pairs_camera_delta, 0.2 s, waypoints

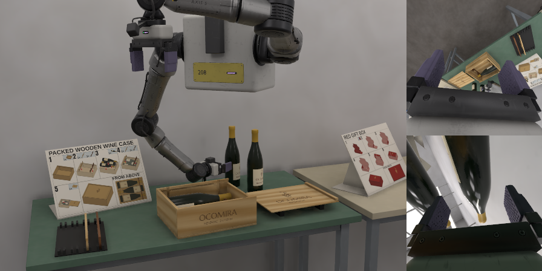R 84 138 2302, 68 -17 72, -74 -12 67, 94. L -127 -176 1237, 2 98 21, -85 -9 52, 94. Base. Camera 748, -2 -98 -21

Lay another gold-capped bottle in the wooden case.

R: position x=+18 y=-4 z=+18 | L: position x=+0 y=+0 z=+0 | base forward=+0 left=+0 turn_left=+0.0
